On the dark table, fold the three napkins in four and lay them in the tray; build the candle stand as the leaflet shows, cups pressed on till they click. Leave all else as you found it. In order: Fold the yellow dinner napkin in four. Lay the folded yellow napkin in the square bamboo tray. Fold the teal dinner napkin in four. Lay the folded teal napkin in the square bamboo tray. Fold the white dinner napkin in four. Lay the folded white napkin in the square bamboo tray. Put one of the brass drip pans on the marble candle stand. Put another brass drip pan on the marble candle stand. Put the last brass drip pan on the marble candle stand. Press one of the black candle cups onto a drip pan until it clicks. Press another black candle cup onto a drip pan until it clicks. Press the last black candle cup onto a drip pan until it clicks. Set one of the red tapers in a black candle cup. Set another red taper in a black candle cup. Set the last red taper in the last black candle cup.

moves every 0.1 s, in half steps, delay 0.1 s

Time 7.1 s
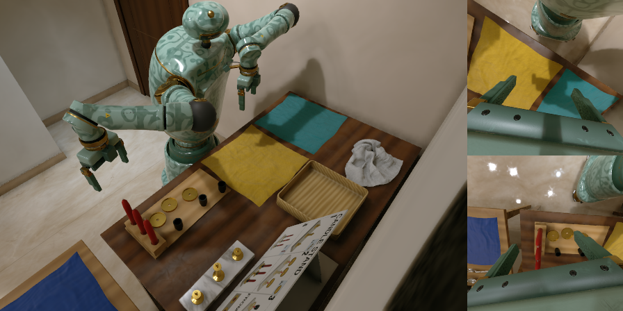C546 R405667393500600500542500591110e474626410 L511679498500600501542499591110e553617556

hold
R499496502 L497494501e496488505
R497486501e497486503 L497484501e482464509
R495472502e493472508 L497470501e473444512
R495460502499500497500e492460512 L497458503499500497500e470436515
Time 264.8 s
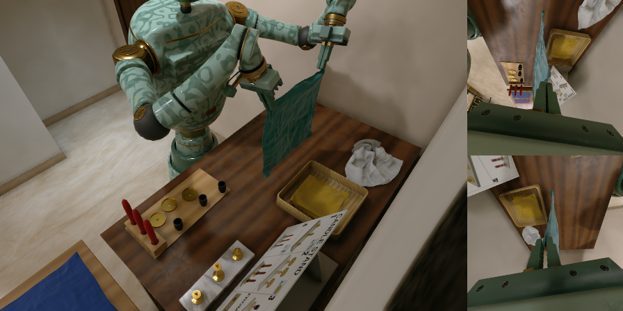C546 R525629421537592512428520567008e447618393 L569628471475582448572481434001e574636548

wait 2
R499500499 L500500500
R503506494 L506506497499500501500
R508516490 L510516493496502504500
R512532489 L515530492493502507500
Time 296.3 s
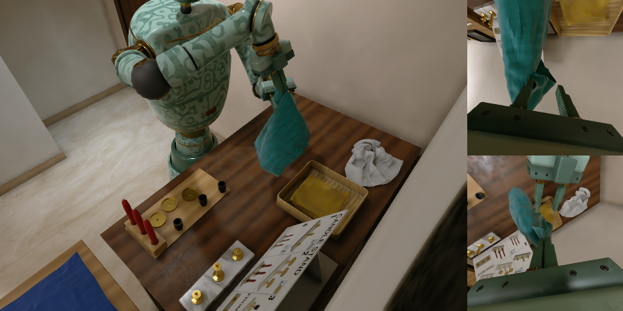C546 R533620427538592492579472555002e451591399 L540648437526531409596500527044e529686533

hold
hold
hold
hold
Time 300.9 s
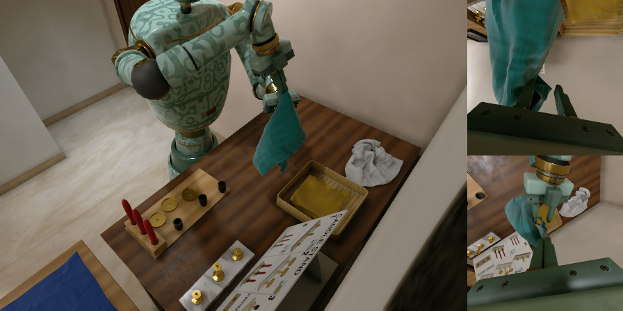C546 R533620427538592492579472555002e451591399 L542652425526532409596500527038e529685528

hold
hold
hold
hold
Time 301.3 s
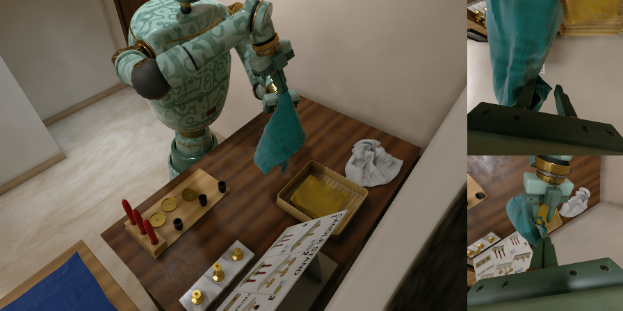C546 R533620427538592492579472555002e451591399 L542652425526532409596500527038e529685528

hold
hold
hold
hold
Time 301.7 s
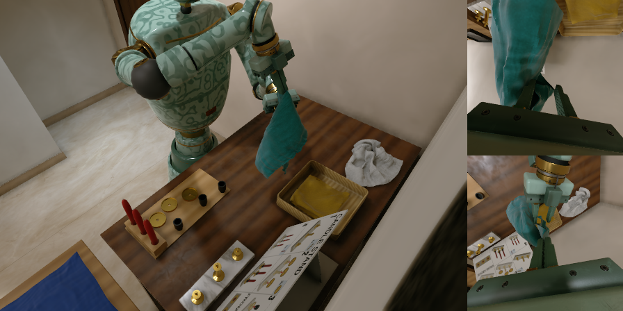C546 R533620427538592492579472555002e451591399 L542652425526532409596500527038e529685528

hold
hold
L497500500500500500492
L493500498500500500484
L493498498
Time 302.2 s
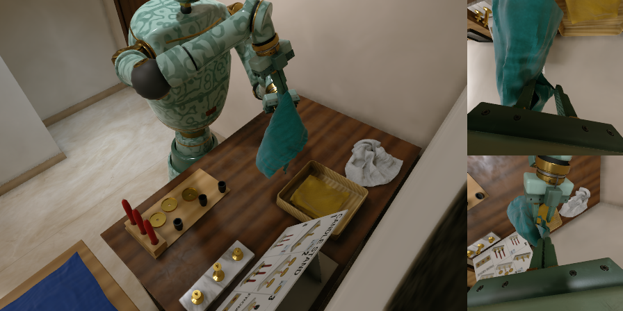C546 R533620427538592492579472555002e451591399 L542652425526532409596500527038e529685528

L493498498500500500476
L492498500
L492500500500500500488
L492500500
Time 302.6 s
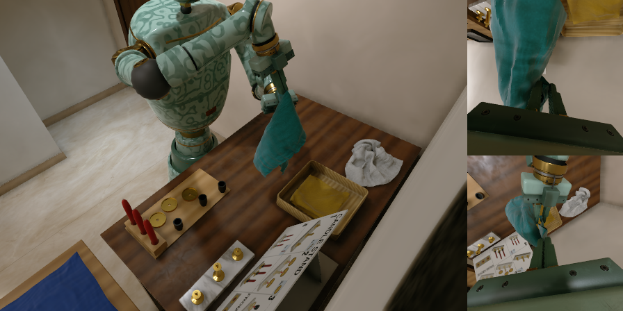C546 R533620427538592492579472555002e451591399 L540652425526532409596500527014e528685527

L493498498500500500495
L493498498
L493500498
L494500500
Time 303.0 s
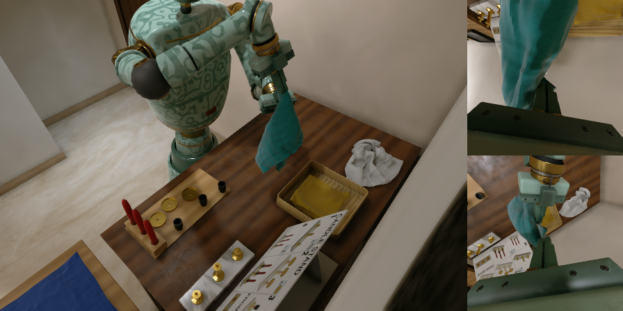C546 R533620427538592492579472555002e451591399 L539652424526532409596500527002e527685527

hold
hold
hold
hold
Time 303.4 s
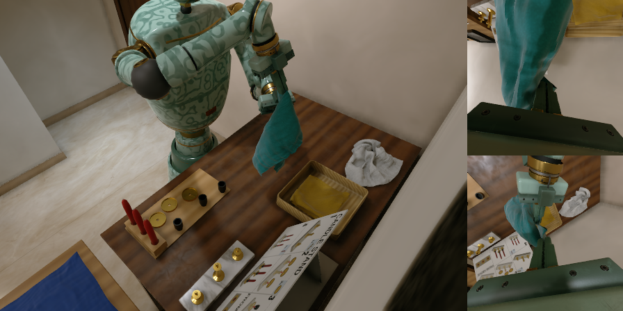C546 R533620427538592492579472555002e451591399 L538652424526532409596500527002e526685527

hold
hold
hold
hold
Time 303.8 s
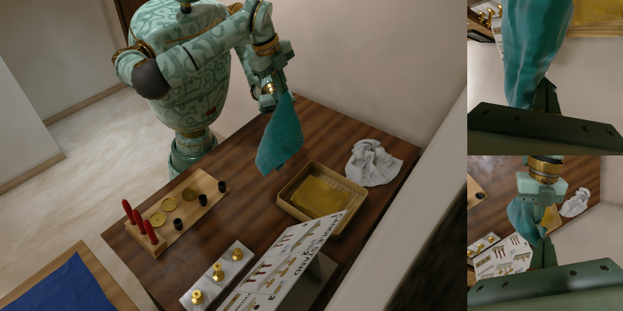C546 R533620427538592492579472555002e451591399 L538652424526532409596500527002e526685526

hold
hold
hold
hold
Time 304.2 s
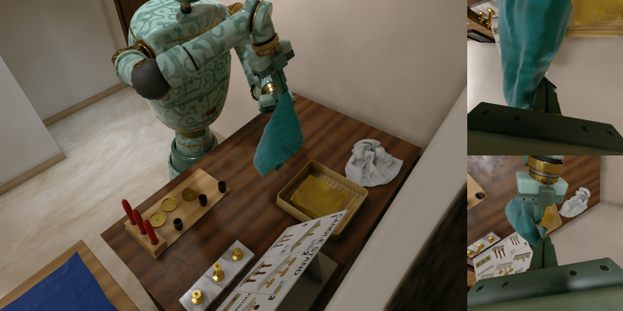C546 R533620427538592492579472555002e451591399 L538652424526532409596500527002e526685526

hold
hold
hold
hold
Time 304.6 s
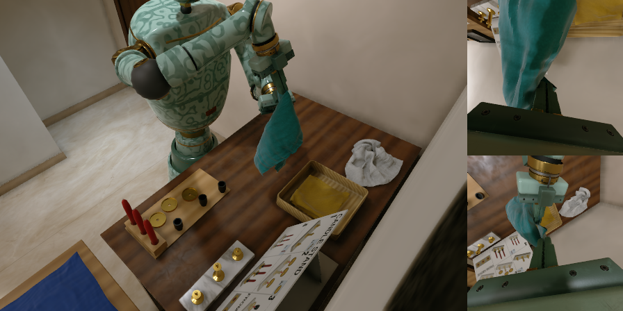C546 R533620427538592492579472555002e451591399 L538652424526532409596500527002e526685526

hold
hold
hold
hold
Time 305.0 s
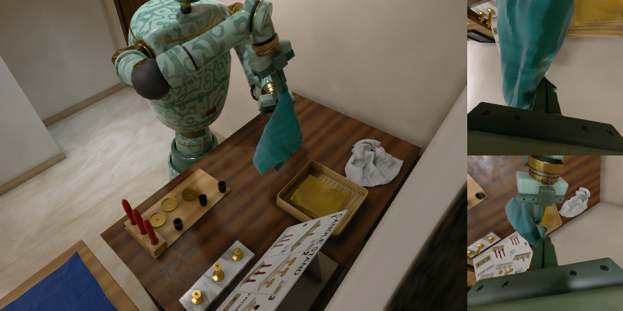C546 R533620427538592492579472555002e451591399 L538652424526532409596500527002e526685527

hold
hold
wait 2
L500498503
R499498501497496500500 L501494510503504500500
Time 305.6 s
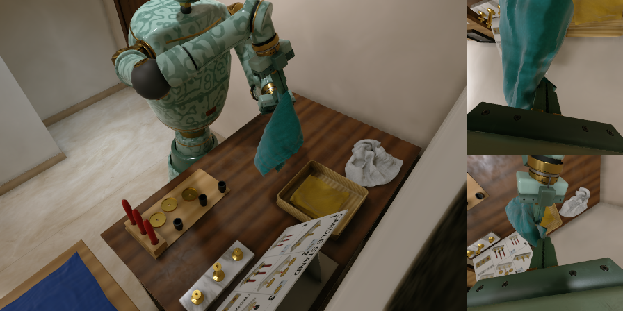C546 R533620427538592492579472555002e451591399 L538652424526532409596500527002e526685527

R499498501496490501500 L503490521506508500500
R498498504494480500500 L507480537507514502500
R497500506492472497500 L509474549511518503500
R497500506493468495500 L511470544515522502500
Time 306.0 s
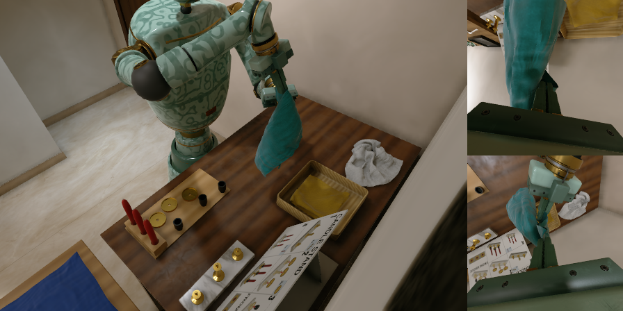C546 R533620427539592493572474564002e451592399 L540650430519536408598500520002e530684528

R498498504496468493500 L511470533516524499500
R500500503496466493500 L510470523516526496500
R498500504495466491500 L510472520514526495500
R500498506495466491500e495536488 L509472519513526494500
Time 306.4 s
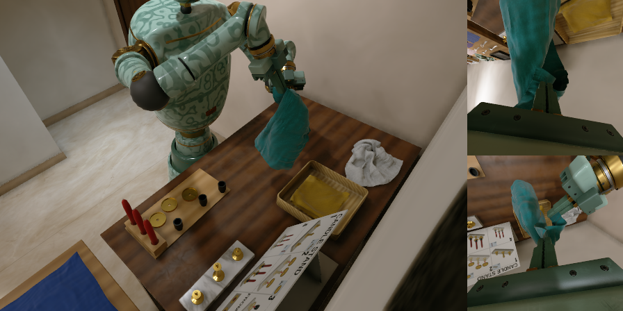C546 R533620428544590500553474581002e449597397 L542644437503546411600497502002e542677529

R500498506496466493500 L506472516513526494500
R500500506496464493500 L505474514514526495500
R498500507496466493500 L505474514514524495500
R498500507495468491500 L505472514513524494500
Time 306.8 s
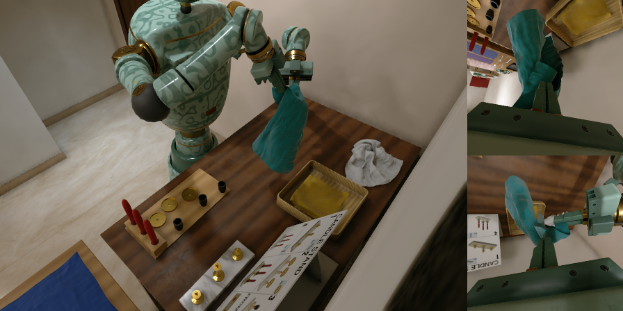C546 R533620429548587509528475593002e449604395 L544638440489556418598493483002e554667529

R498498507495468488500 L504470516513526494500
R500498506492468485500 L504468516514526495500
R501500507491468484500 L506466516514524495500
R502500511491468484500 L508462517513524494500
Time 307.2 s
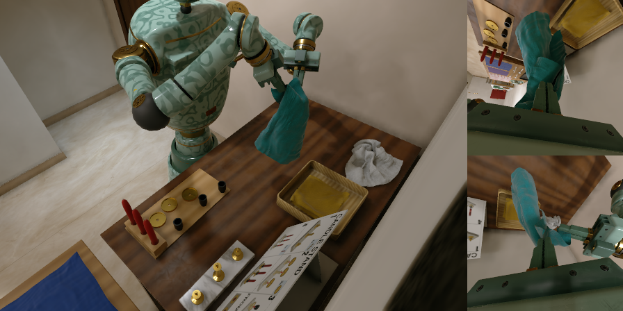C546 R533620430553583517502479598002e448610393 L545632443478565427593492464002e563654529

R505498514492470483500 L506458519512524492500e523442493
R504498516494470484500 L506452522510520491500
R504500516492470485500 L505446523509516489500
R505500517491470484500 L503440524509516489500
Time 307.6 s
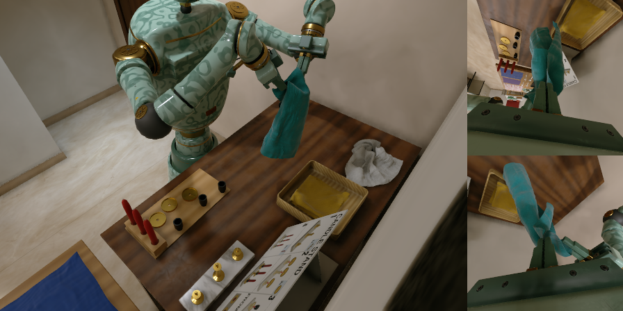C546 R534620433557578525477485596002e448617393 L547623447471572437585489449002e568641528

R506500519492470483500e511536506 L504436526509518489500
R505498517492470483500e512534508 L503434527510516491500
R505500517492472485500 L502436526509514492500
R502500511493480490500 L502448520506510492500
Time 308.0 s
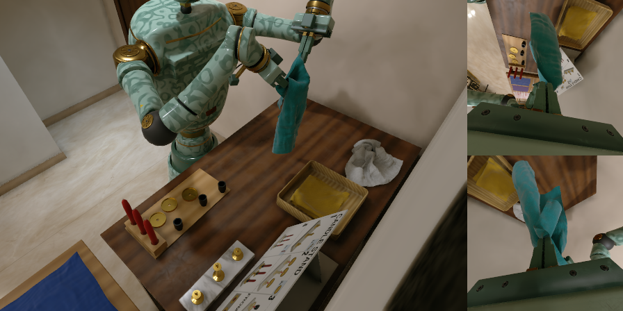C546 R536620437560572534454496589002e450624394 L547610452470579447577488438002e572623528

R501502507497488494522 L502464514503506494500
R500504500499494499500 L502480509
hold
R499500501
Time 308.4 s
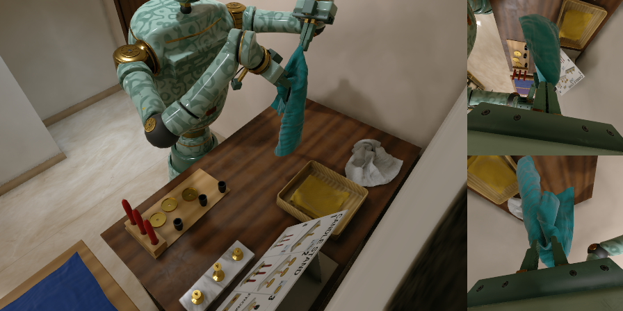C546 R536620439560571538447499585024e451627395 L548604455471582450574487435002e573614529

L499500501500502500500
hold
hold
hold
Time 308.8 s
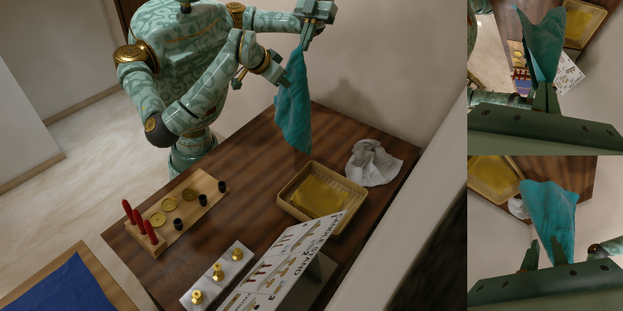C546 R536621439559571538447499585024e451627395 L548604455470581450574487434002e573614529

R489504494500498497504
R478510485500496494513
R464522473501496489500 L499498499
R453534467502494485504
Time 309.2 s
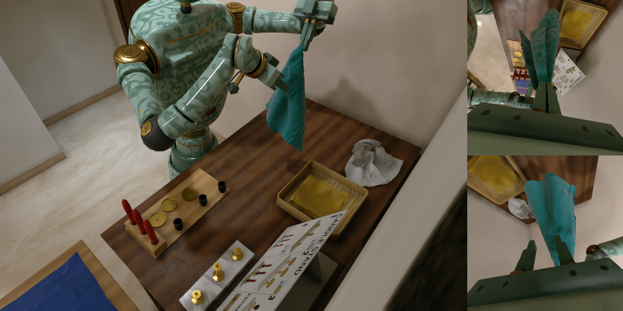C546 R533622437561569539445501584037e448629394 L548604455470581450574487434002e573614529

R456546475506498483500
R467554487509504481500
R475564496512510481500e434596522
R477572502512514481504
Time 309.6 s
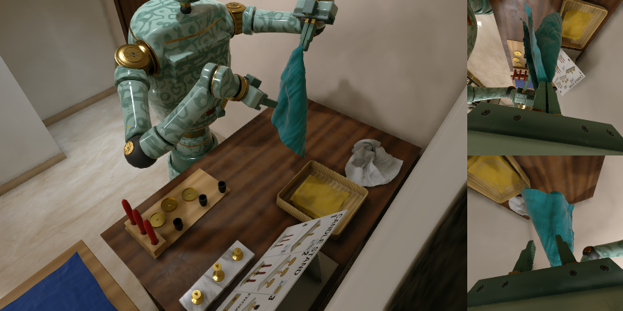C546 R525633432570558542446504584041e433644393 L548604455470581450574487434002e573614529

R480578505514516479500
R478580506515516481500
R483580508512516484500
R485582511509512486500e441576572
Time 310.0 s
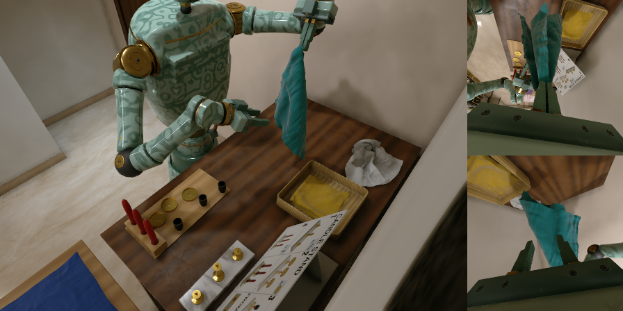C546 R520650433582542539456502590045e417665403 L548604455470581450574487434002e573614529

R491578514506506492500e456560565
R494574514e468538551
R497556511e480522534
R497536508e489514521
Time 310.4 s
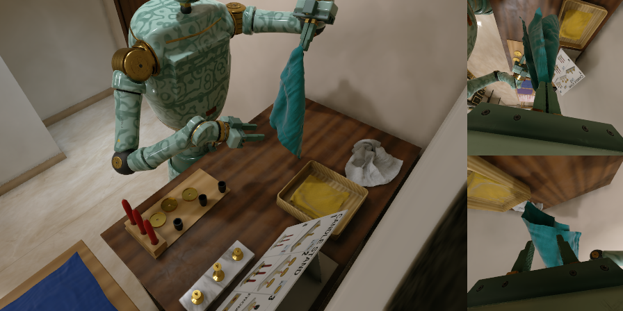C546 R519666435586536537460501592045e407678416 L548604455470581450574487434002e573614529

R498518504
hold
hold
R499498501
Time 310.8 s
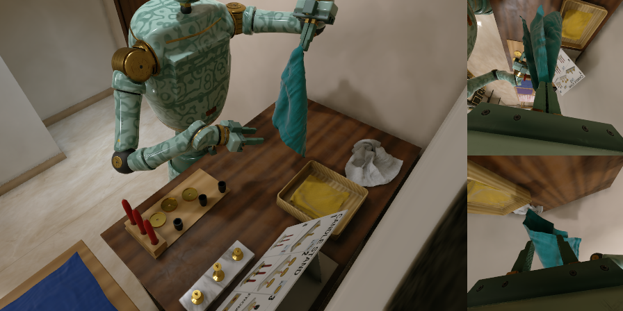C546 R519669436586536537460501592045e405680419 L548604455470581450574487434002e573614529

hold
hold
hold
hold
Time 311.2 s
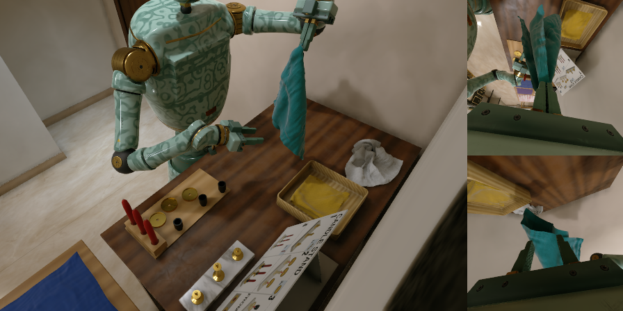C546 R519669436586536537460501592045e405680419 L548604455470581450574487434002e573614529

hold
hold
hold
hold
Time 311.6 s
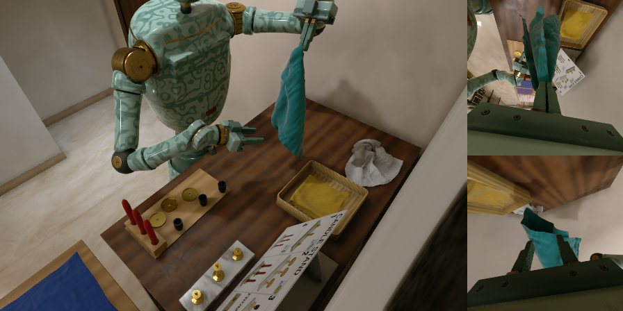C546 R519669436586536537460501592045e405680419 L548604455470581450574487434002e573614529

hold
hold
hold
hold
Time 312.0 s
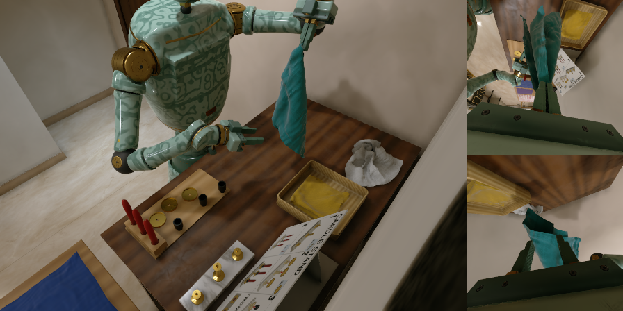C546 R519669436586536537460501592045e405680419 L548604455470581450574487434002e573614529

hold
hold
hold
hold
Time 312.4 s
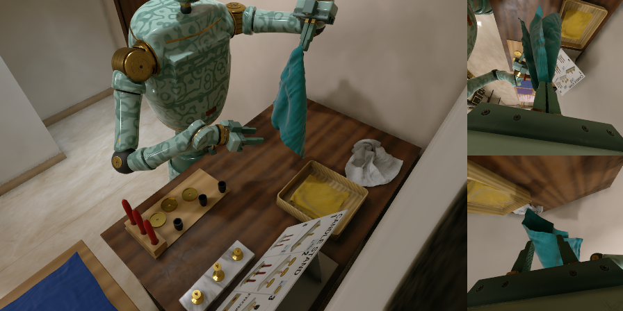C546 R519669436586536537460501592045e405680419 L548604455470581450574487434002e573614529

hold
hold
hold
hold
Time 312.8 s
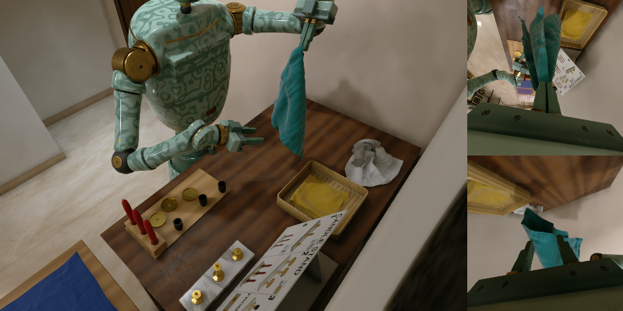C546 R519669436586536537460501592045e405680419 L548604455470581450574487434002e573614529

hold
hold
hold
hold
R499498501500502500500 L500500500500494500500
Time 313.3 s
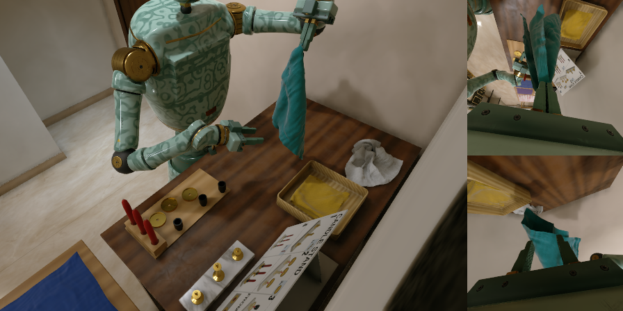C546 R519669436586536537460501592045e405680419 L548604455470581450574487434002e573614529

R499496501 L500500500500488500500
R499494501500502500500 L501498499500478500500e500502500
R497490503500504500500 L501498499500470500500
R496490504501504499500 L503498497500466500500
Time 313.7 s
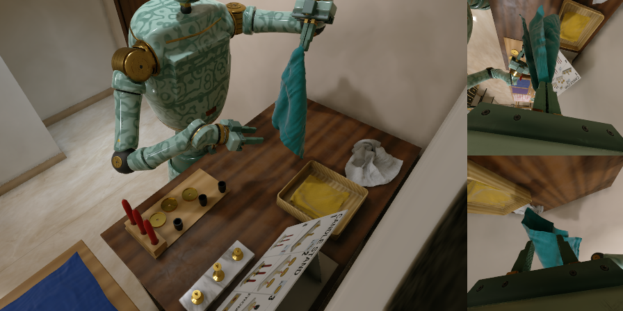C546 R518669436586536536461500592045e405680419 L548604455475582448580487441002e573614529

R498490504500504497500 L503498497500464500500
R498488504499506499500 L503498497500462500500
R497488503500506500500 L503500497500462500500
R497490503501504499500 L503498500500464500500
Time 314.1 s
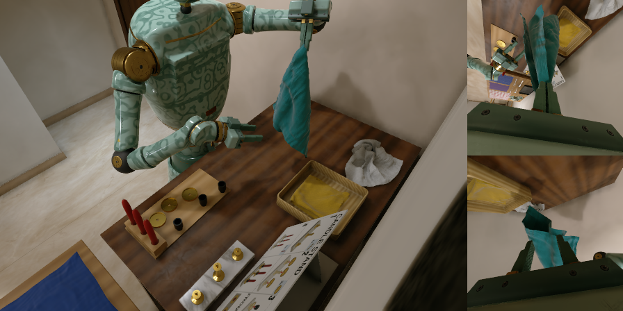C546 R518666437588535533465501594045e405680420 L549604454490582443593487465002e573611532

R497490503501504499500 L503498500500464500500
R496488504499504499500 L504498499500462500500e498478504
R497488503499504499500 L504498499500462500500
R497490503501504499500 L503498500500464500500
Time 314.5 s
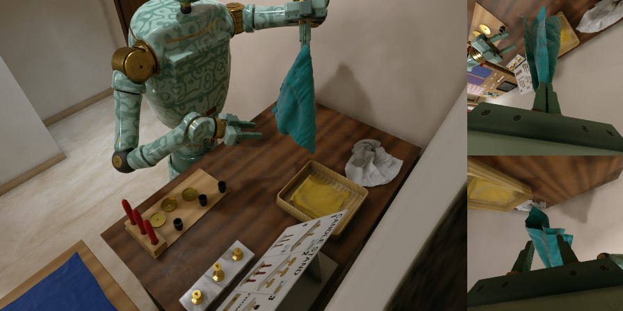C546 R517664438589535530468501595045e405681421 L550604453506582443599487492002e573606533

R498490504501504499500 L503498500500464500500
R498490504500506500500 L503498500500464500500
R496490504500506500500 L501498501500464500500
R496488504500504497500 L503498503500462500500
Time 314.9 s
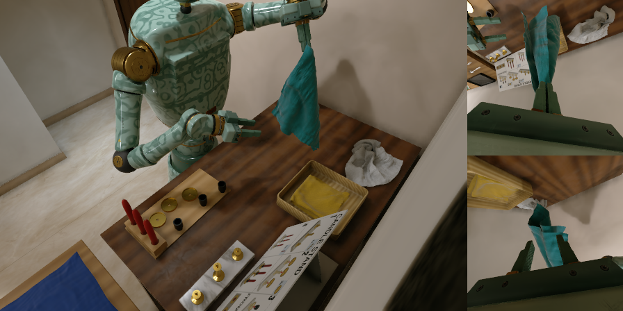C546 R517662438590534527471500596045e405681421 L551604453522582447597487519002e572598534

R497488503500504497500 L503498503500462500500e485462492
R497490503500504500500 L501498501500464500500
R498490504500504500500 L501498501500464500500
R498490504501504499500 L500496503500462500500
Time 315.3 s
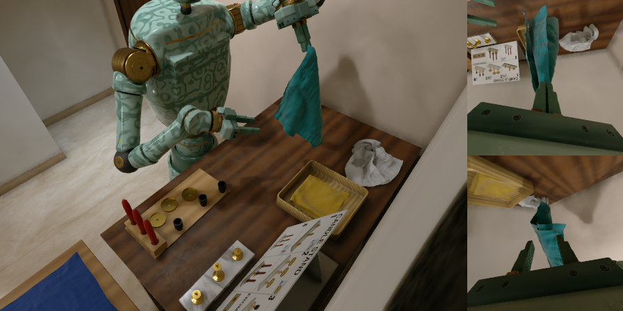C546 R516660439591533524475500597045e406683422 L552604453536582455588487546002e569590533

R496488504501504499500 L501498504500462500500
R496490504499504499500 L501498504500464500500
R497492503499504499500 L501498504500468500500
R497494503500504500500 L500498503500476500500
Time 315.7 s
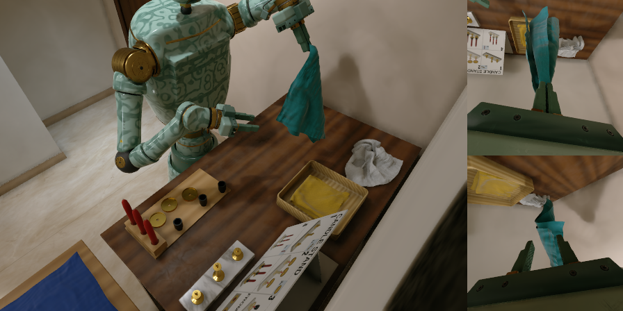C546 R516658439592532521478501597045e406683423 L552604454547582467572487568002e563580531

R499494501 L499498501500484500500
hold
L500500500500498500500
hold
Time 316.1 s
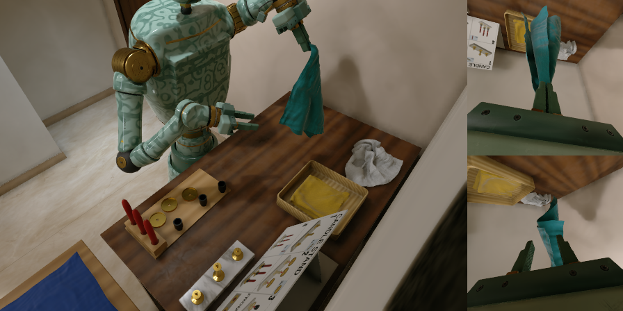C546 R516657440593532519479501598045e407683423 L552604454551582473562487577002e560576530

hold
hold
hold
hold
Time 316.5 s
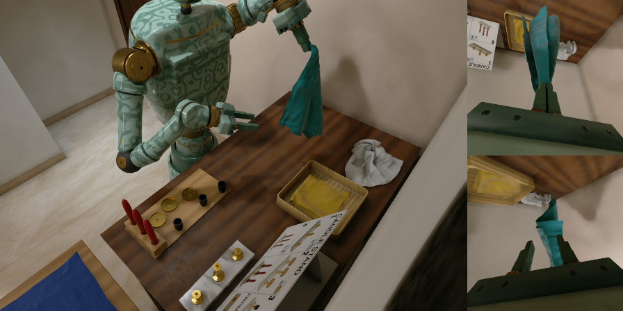C546 R516657440593532519479500598045e407683423 L552604454551582473562487577002e560576530

hold
hold
hold
hold
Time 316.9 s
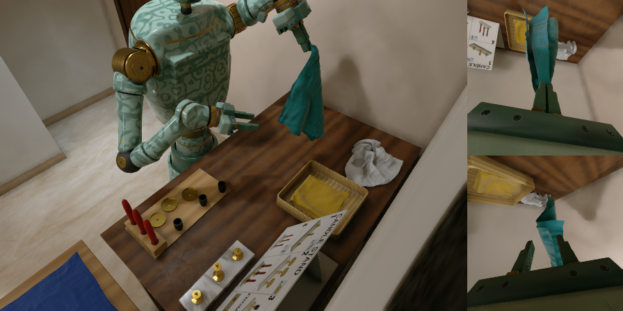C546 R516657440593532519479500598045e407683423 L552604454551582473562487577002e560576530

hold
hold
hold
hold
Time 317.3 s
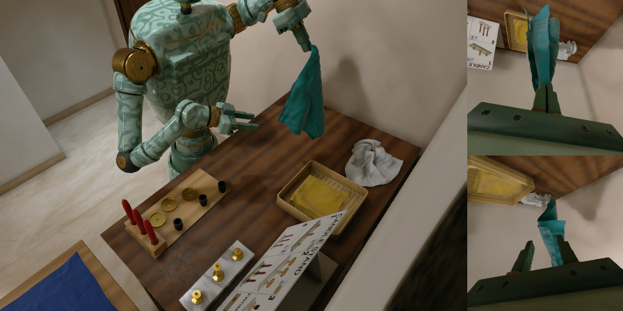C546 R516657440593532519479500598045e407683423 L552604454551582473562487577002e560576530

hold
hold
hold
hold
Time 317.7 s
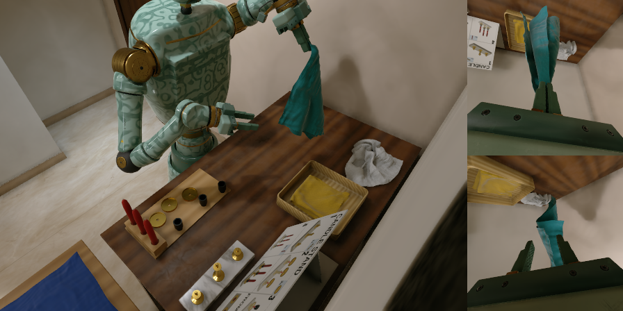C546 R516657440593532519479500598045e407683423 L552604454551582473562487577002e560576530

hold
hold
hold
hold
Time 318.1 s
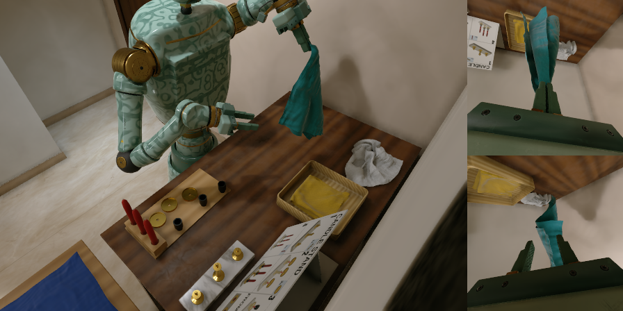C546 R516657440593532519479500598045e407683423 L552604454551582473562487577002e560576530

hold
hold
hold
hold
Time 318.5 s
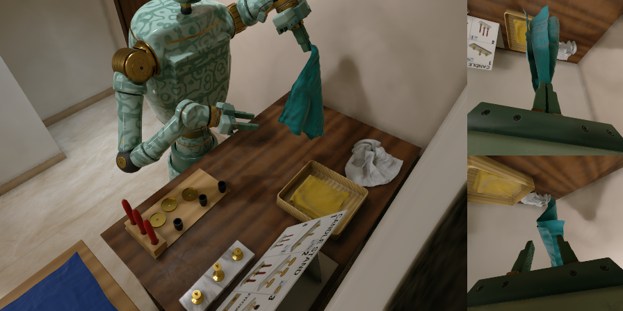C546 R516657440593532519479500598045e407683423 L552604454551582473562487577002e560576530

hold
hold
hold
hold
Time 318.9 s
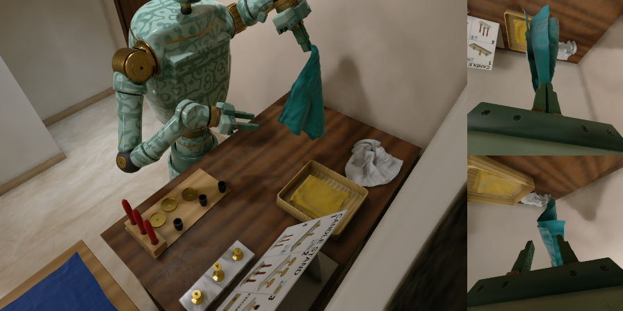C546 R516657440593532519479500598045e407683423 L552604454551582473562487577002e560576530

hold
hold
hold
hold
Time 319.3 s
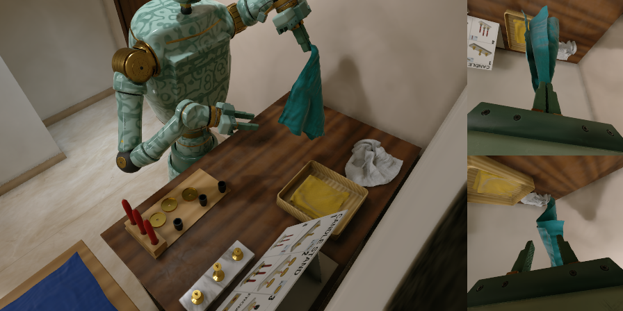C546 R516657440593532519479500598045e407683423 L552604454551582473562487577002e560576530

hold
hold
hold
hold
